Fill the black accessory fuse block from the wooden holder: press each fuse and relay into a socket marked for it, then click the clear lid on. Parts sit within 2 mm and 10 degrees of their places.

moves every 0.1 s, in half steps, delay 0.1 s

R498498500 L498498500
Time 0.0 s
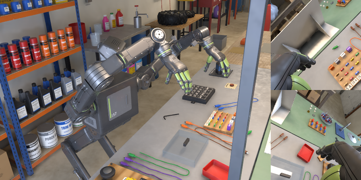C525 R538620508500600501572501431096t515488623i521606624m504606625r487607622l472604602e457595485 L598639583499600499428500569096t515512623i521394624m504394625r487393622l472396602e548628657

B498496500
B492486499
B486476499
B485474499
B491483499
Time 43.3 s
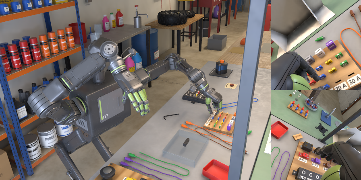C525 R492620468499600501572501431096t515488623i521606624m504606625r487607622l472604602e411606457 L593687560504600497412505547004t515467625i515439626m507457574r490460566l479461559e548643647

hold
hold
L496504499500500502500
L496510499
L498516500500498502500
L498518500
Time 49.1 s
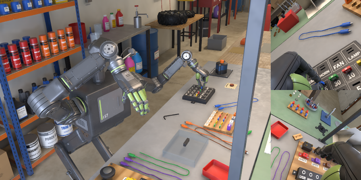C525 R492619468500600501572501431096t515488623i521606624m504606625r487607622l472604602e411606457 L595686643504600498412504546000t515460624i517445626m507455563r490457555l478458551e520689661

hold
hold
L500500500499496496500
L500502500498492493500
L500502500
L500502498
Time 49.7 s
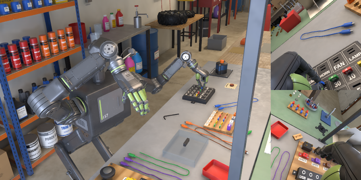C525 R492619468499600501572501431096t515488623i521606624m504606625r487607622l472604602e411606457 L596687643506600497410507544000t515460624i517445626m507455563r490457555l478458551e519691661

L500504498
L500506500
L498506500
hold
hold
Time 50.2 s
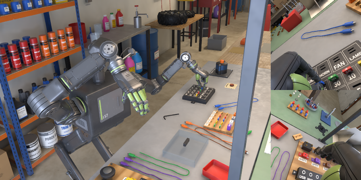C525 R492619468500600501572501431096t515488623i521606624m504606625r487607622l472604602e411606457 L596688643507600497410508543000t515460624i517445626m507455563r490457555l478458551e518692661

Lt502490497
Lt503487495i502515494m500500501r500500501l501501501
L498504500501500504500t504476490i504525488m500501502
L498508500502500507500t505467483i507534481m500501501
L498510501504500507500
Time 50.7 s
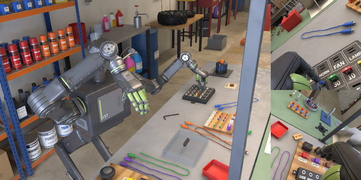C525 R492619468500600501572501431096t515488623i521606624m504606625r487607622l472604602e411606457 L596688643506600497410506543000t516459624i517445626m507455564r490457556l478459551e519691661

L498514501504500507500i507534480
L498516501502500507500m500499499r500500499
L497520503
L497524503
L497526503
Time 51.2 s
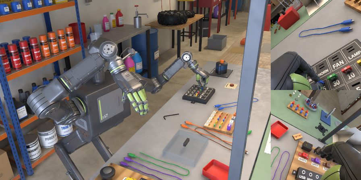C525 R492619468500600501572501431096t515488623i521606624m504606625r487607622l472604602e411606457 L596689643503600498410504543000t515458624i516445626m507455563r490457556l478459551e519691661

Lt504468483l500499499
L499524506
hold
hold
L500514502t502483493i503519492
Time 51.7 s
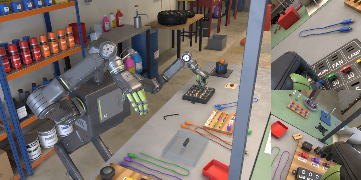C525 R492619468500600501572501431096t515488623i521606624m504606625r487607622l472604602e411606457 L596689643503600498410504544000t515458624i516445626m507455563r490457556l478458551e519691661

L502506499500500500500t501500500i500501500
L501500496t499502500i497498500
L499496496t499504500i492496499
L499492498t499506500i497495499m500501503r500501502l500501502
L499490498t500507500i498496499m500500504r500503503
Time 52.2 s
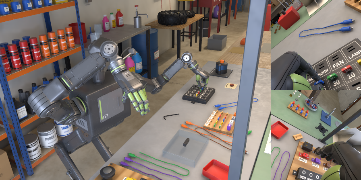C525 R492619468499600501572501431096t515488623i521606624m504606625r487607622l472604602e411606457 L596689643503600498410504543000t515462624i517441626m507455564r490457556l478458551e519691661

L499488498500500498500m500501506r500502506l501502505
L499482496t500502500i499500500m500500503r500501504l500501503
L498466489m500502505l501501505
L501452478i500501500m499501505r500500502l501501504
L504452448m499501504r500500502
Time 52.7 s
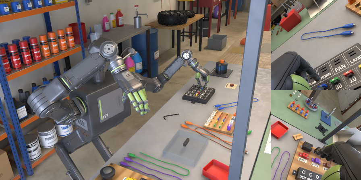C525 R492619468500600501572501431096t515488623i521606624m504606625r487607622l472604602e411606457 L596682641504600498410505543004t515467624i515439625m507457571r490460562l479460557e522687661

L505460419r500500502l500500502
L506474405m500499502r500500502l500500501e525468500
L507484401500502500500r500500502e523466499
L507492401r500500502e523464499
L507496401e526464496
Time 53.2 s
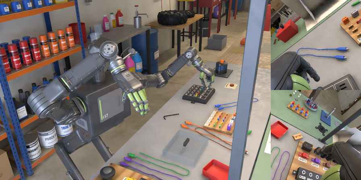C525 R492619468500600501572501431096t515488623i521606624m504606625r487607622l472604602e411606457 L598676617504600499411504544004t515467624i515439625m506456575r490460565l479461559e530678661

L505498401498502500500
L508496399499502498500
L507500401499502498500
L507504401
L507512403
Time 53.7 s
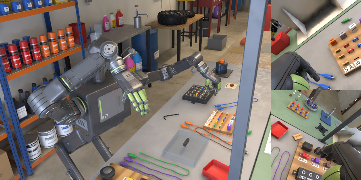C525 R492619468499600501572501431096t515488623i521606624m504606625r487607622l472604602e411606457 L600677590504600498411505546004t515467624i515439625m506456575r490460566l479461559e538664658

L506520407
L504532431499502498500
L504538458
L502530482
L499518496
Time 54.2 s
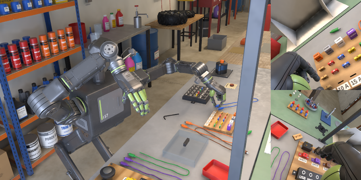C525 R492620468499600501572501431096t515488623i521606624m504606625r487607622l472604602e411606457 L602685574505600498412505547004t515467624i515439625m506456575r490460566l479461559e544653653

L498508500500500500500
hold
hold
L498496500
hold
hold
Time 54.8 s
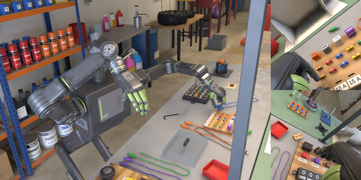C525 R492619468499600501572501431096t515488623i521606624m504606625r487607622l472604602e411606457 L601686574504600498412505547004t515467624i515439625m506456575r490460566l479461559e543653653

hold
L498496501
hold
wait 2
L496506499
L496514499500500502500
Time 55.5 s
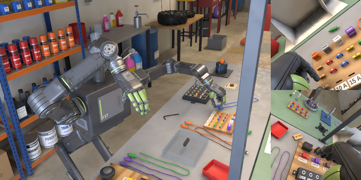C525 R492619468499600501572501431096t515488623i521606624m504606625r487607622l472604602e411606457 L601687574505600498412505547004t515467624i515439625m506456575r490460566l479461559e543654654

L498518500
L498518500
L498516500
L499512498
L498508500
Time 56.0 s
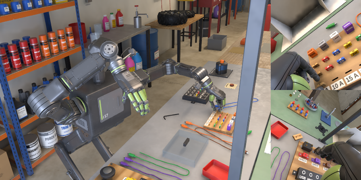C525 R492619468499600501572501431096t515488623i521606624m504606625r487607622l472604602e411606457 L601692574503600497412504547004t515467624i515439625m506456575r490460566l479461559e543655654

L498504500
hold
hold
Lt500497500i500505500
hold
Lt500497500i500505500
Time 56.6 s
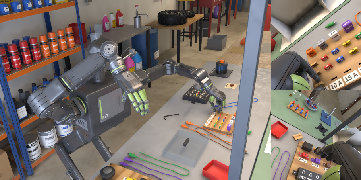C525 R492619468499600501572501431096t515488623i521606624m504606625r487607622l472604602e411606457 L601693574503600497412504547002t515466624i516441626m506456575r490460566l479461559e543655654

Lt500497501i501505500
L498498500t500497501i501505500
Lt500496500i501505499
Lt500497499m500500499
Lt501493497i501508497m500500497r500500498l500500499
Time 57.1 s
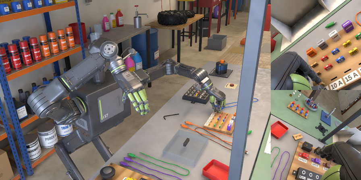C525 R492619468499600501572501431096t515488623i521606624m504606625r487607622l472604602e411606457 L601692574504600497412504547000t515463625i517446626m506456575r490460566l479461559e543655654

Lt501490496i501511496r500500497l501500497
Lm500500497
Lt501489496i502511496m500500497r500500497l501499497
Lm500500497r500500497
Lt501490497m500500497l500500498
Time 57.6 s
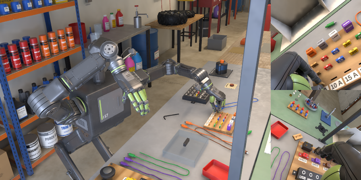C525 R492619468499600501572501431096t515488623i521606624m504606625r487607622l472604602e411606457 L601693574503600497412504547000t515462624i516447626m506456570r490460562l479460556e543655654

L498496500m500500497r500500497l500500498
L498490500
L498478501m500500497r500499497l500499498
L497460505
L496442518m500500497r500499498l500499498
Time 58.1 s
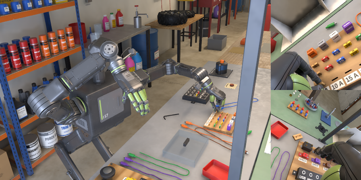C525 R492620468499600501572501431096t515488623i521606624m504606625r487607622l472604602e411606457 L601690574503600497412504547000t515462624i517447626m506456566r490459558l479459553e543654654

L497436549
L495444579
L495460599500500502500m500499499r499499499l500499499e468560523
L497476608e464564520
L496490610e466562514
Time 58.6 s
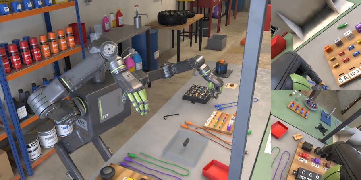C525 R492620468499600501572501431096t515488623i521606624m504606625r487607622l472604602e411606457 L601676593503600497412505547000t515462624i517447626m506455563r490458556l478458551e536668659

L497496608
L497500608
L498500611
L498500611
L496502610
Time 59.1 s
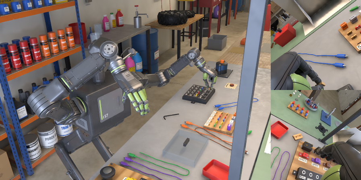C525 R492619468499600501572501431096t515488623i521606624m504606625r487607622l472604602e411606457 L601676623504600497412505546000t515462624i517447626m506455563r490458556l478458551e529680660

L497510608e478518507
L498520602e477514509
L498532578
L499540549
L499534522
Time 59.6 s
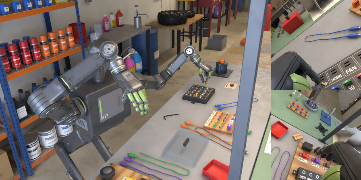C525 R492619468500600501572501431096t515488623i521606624m504606625r487607622l472604602e411606457 L600682648504600497412505546000t515462624i517447626m506455563r490458556l478458551e524685661

L499520504
L500508498500500500500
hold
hold
Lt502489496r500499500
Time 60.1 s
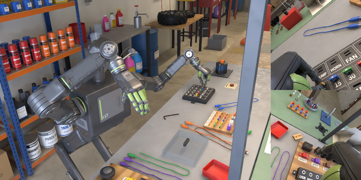C525 R492619468500600501572501431096t515488623i521606624m504606625r487607622l472604602e411606457 L600686650503600497411504546000t515462624i517447626m506455563r490458556l478458551e523687661

L499498498
hold
L499498496
L499498496
hold
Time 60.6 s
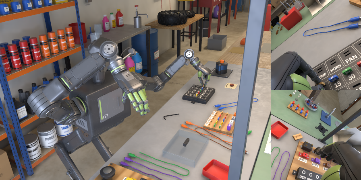C525 R492619468500600501572501431096t515488623i521606624m504606625r487607622l472604602e411606457 L600686650503600497411504546000t515462624i517447626m506455563r490457556l478458551e523687661

hold
L500500500499498496500
L500502500498496491500
L500502500498496493500
L500502500
L500504500
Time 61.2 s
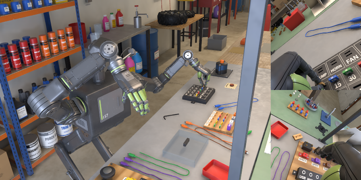C525 R492619468500600501572501431096t515488623i521606624m504606625r487607622l472604602e411606457 L601687650507600496411508544000t515462624i517447626m506455563r490457556l478458551e521689661

L498508500
hold
L500504498501500502500
hold
hold
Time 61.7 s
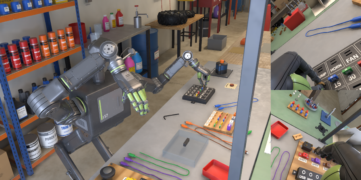C525 R492619468500600501572501431096t515488623i521606624m504606625r487607622l472604602e411606457 L601688650507600496411508544000t515462624i517447626m506455563r490457556l478458551e521689661

L496506501501500504500t502487496i502514495l500501501
L495508503502500507500t504477490i505524488m500501501r500500501l501501501
L495510503504500509500t505468484i507534481
L495514503504500509500t505468484i507534480
L495518505m500499499r500499499
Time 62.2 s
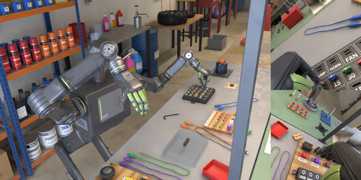C525 R492619468500600501572501431096t515488623i521606624m504606625r487607622l472604602e411606457 L600688650503600498411504545000t515460624i516447626m506456564r490457557l478459552e522688661

L495522505l500499499
L495524505i507534480
L495526505
L497526505501500506500
hold
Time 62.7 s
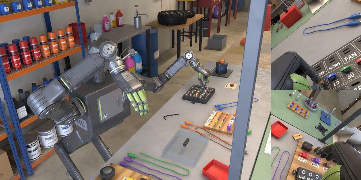C525 R492619468500600501572501431096t515488623i521606624m504606625r487607622l472604602e411606457 L600689650503600498411504545000t515460623i516446626m506455563r490457556l478458551e521688661

hold
hold
L498512501500498500500t503476489i505527487
L498506500500500498500t501491497i502510497
L499500498500500498500t500501500i500499500
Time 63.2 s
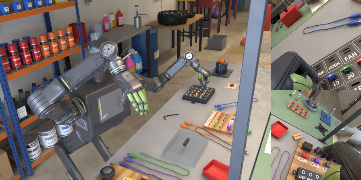C525 R492619468500600501572501431096t515488623i521606624m504606625r487607622l472604602e411606457 L600689650504600498411504544000t515460624i517446626m506455563r490457556l478458551e521689661

L499498498t500503500i499497500
L499496498t500505500i499496499
L499494498t500507500i499494499m500502504r500502503l500502503
L499486498t500505501i499494499m500501504r500501503l500501503
L499478498t500502501i499497500m500500506r500502506l501502505
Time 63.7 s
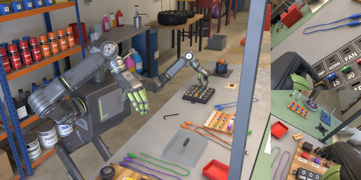C525 R492619468500600501572501431096t515488623i521606624m504606625r487607622l472604602e411606457 L600688650504600498410504544004t515467624i516439625m506456566r490458558l478459553e522688661

L498464489m500500503r500501503l500501502
L496450474i500501500m500502505r500500502l501502504
L493448445m500501505r500500502
L491458416m500500505
L490472397m500500502r500500502l500500502e512482501
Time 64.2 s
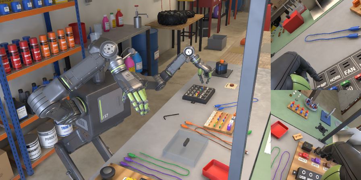C525 R492619468500600501572501431096t515488623i521606624m504606625r487607622l472604602e411606457 L599678639504600498410504544004t515467625i515439625m506457573r490459563l479461558e526684660

L488484394m500500501r500500502
L488492394
L491496393
L491498393498502500500r500501501
L489498392499502498500
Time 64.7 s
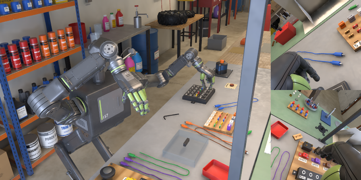C525 R492619468499600501572501431096t515488623i521606624m504606625r487607622l472604602e411606457 L597676610504600498411504545004t515467625i515439625m507457574r490459565l478461559e531678660

L488498394
L488496394
L489496392
L489496392
L488498394
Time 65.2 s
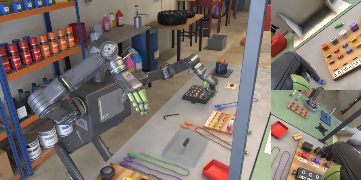C525 R492619468499600501572501431096t515488623i521606624m504606625r487607622l472604602e411606457 L594676582504600498411505546004t515467625i515439625m507457574r490460566l478461559e540661656

L490498395500502498500
L491498393
L489500392e536404437
L489508392e534418426
L489518399e532436419
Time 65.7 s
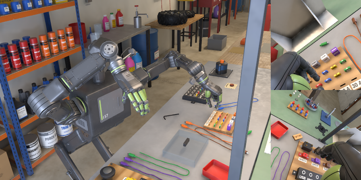C525 R492620468499600501572501431096t515488623i521606624m504606625r487607622l472604602e411606457 L591677553504600498412504547004t515467625i515439625m507457574r490460566l478461559e550634641

L494528422e524460436
L496536450
L497530477
L499518496
L498508501
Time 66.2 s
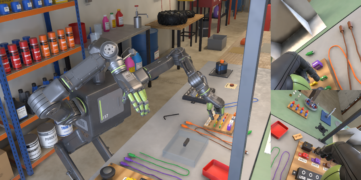C525 R492620468499600501572501431096t515488623i521606624m504606625r487607622l472604602e411606457 L590686541504600498412504547004t515467625i515439625m507457574r490460566l478461559e554628629

hold
hold
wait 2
L498496501
L497496503498500500500
hold
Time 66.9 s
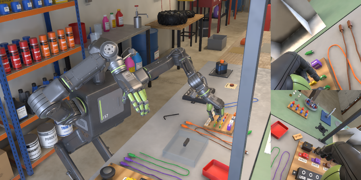C525 R492620468499600501572501431096t515488623i521606624m504606625r487607622l472604602e411606457 L590686541504600498412505547004t515467625i515439625m507457574r490460566l478461559e554629630

L498496501
hold
hold
L498508500
L498520500502502500500
L498524501
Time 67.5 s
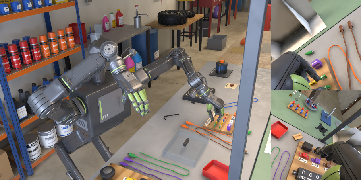C525 R492620468499600501572501431096t515488623i521606624m504606625r487607622l472604602e411606457 L590687541504600497412505547004t515467625i515439625m507457574r490460566l478461559e555630630

L498518501
L498516500
L498512500
L498508500
hold
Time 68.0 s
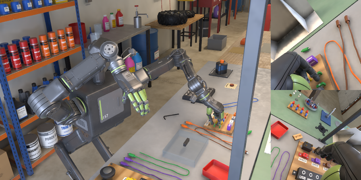C525 R492620468499600501572501431096t515488623i521606624m504606625r487607622l472604602e411606457 L590692541504600498412504547004t515467625i515439625m507457574r490460566l478461559e555631629

L498500501
Lt500494499i500504500
hold
Lt500495500i500505500
Lt500497500i500505500
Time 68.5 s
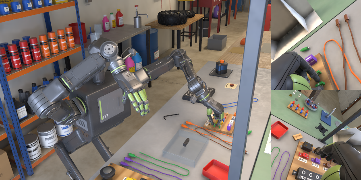C525 R492620468499600501572501431096t515488623i521606624m504606625r487607622l472604602e411606457 L590693542504600498412504547000t515462624i516442625m507457574r490460566l478461559e555631629

Lt500497500i500505500
Lt500499499i500502499
Lt501494498i501505498m500500499r500500499l501499499
Lt502490496i502509496m500500497r500500497l501499497
Lt501490497
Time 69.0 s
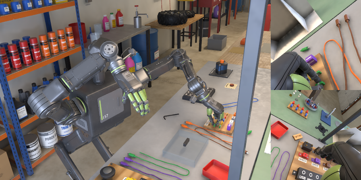C525 R492620468499600501572501431096t515488623i521606624m504606625r487607622l472604602e411606457 L590693542504600498412504547000t515462624i516445626m507457574r490460565l479461559e555631629

Lm500500497r500500497l501500497
Li501509497m500500497r500500497l500500498
Lm500500497l500500498
Lm500500497r500500497l500500498
L498496500
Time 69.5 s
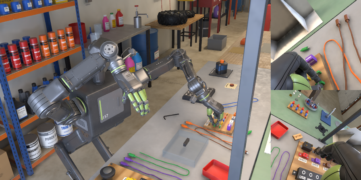C525 R492620468499600501572501431096t515488623i521606624m504606625r487607622l472604602e411606457 L590693542504600498412504547000t515460624i516445625m507457568r490460561l479460555e555631630

L496490499m500500497r500499497l500499498
L496480501
L497460505m500500497l500499498
L496444516m500499498r500499499
L489438545
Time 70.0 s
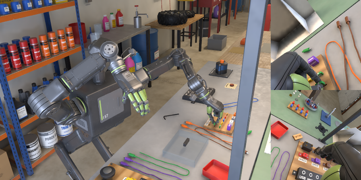C525 R492620468499600501572501431096t515488623i521606624m504606625r487607622l472604602e411606457 L589687542504600498412505547000t515461624i516445625m507457565r490459557l478459552e554629632

L484440574
L483456595500498502500m500499499r499499499l500499499
L482476603
L481490604
L481496604
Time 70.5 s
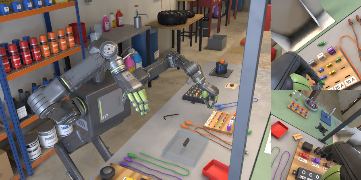C525 R492619468499600501572501431096t515488623i521606624m504606625r487607622l472604602e411606457 L586676564504600497412505546000t515461624i516445625m507455563r490458556l478458551e545649652

L481500606e453622542
L481500606
L480500608
L481500606
L481502604501500502500
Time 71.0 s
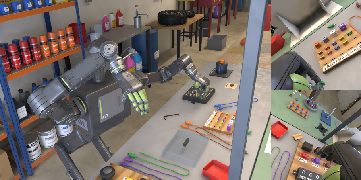C525 R492619468499600501572501431096t515488623i521606624m504606625r487607622l472604602e411606457 L581676593504600497412505546000t515461624i516445625m507455563r490458556l478458551e532679659

L483506605e444550518
L483514605e429528532
L482520601e422518535
L486530575e433522521
L493538548e449528508
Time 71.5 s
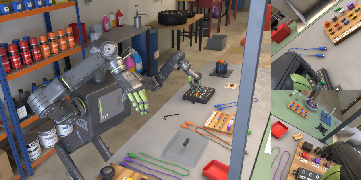C525 R492619468500600501572501431096t515488623i521606624m504606625r487607622l472604602e411606457 L577679621504600497411505546000t515461624i516445625m507455563r490458556l478458551e514689665

L497532520
L499522504
hold
hold
hold
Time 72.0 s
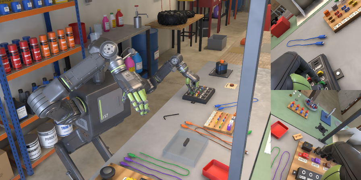C525 R492619468500600501572501431096t515488623i521606624m504606625r487607622l472604602e411606457 L576686625503600497411504546000t515461624i516445625m507455563r490458556l478458551e509692665

hold
hold
L501500496
hold
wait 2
L498498500498498493500
